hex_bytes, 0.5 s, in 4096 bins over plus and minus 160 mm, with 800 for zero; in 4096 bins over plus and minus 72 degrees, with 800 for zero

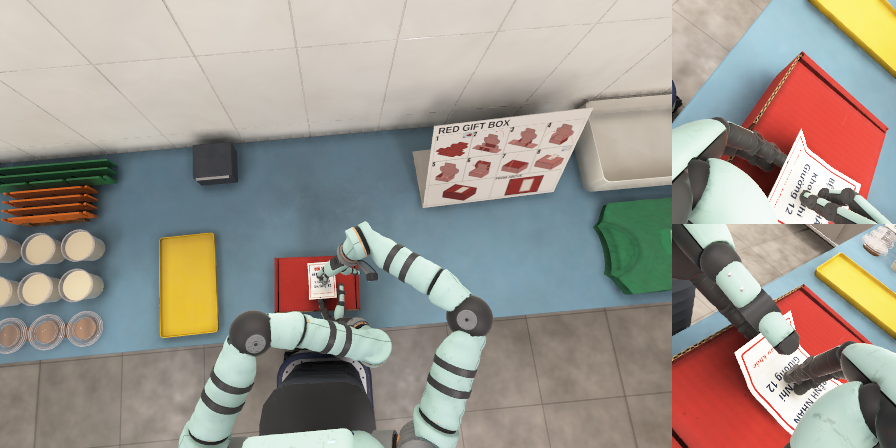R 8 1086 87, 23 95 -21, -96 18 -23, 81, tips 13 -10 103, 18 89 104, 4 89 105. L -20 1056 38, -22 31 92, 56 -74 38, 81, tips 12 10 103, 17 -81 106, 3 -89 105. Base. Camera 1990, 0 98 21, 100 0 0

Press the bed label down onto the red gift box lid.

7F28178538008008000008008008008008008007F380D80A8008008008008008000008008008007FE81C80C800800800800800800
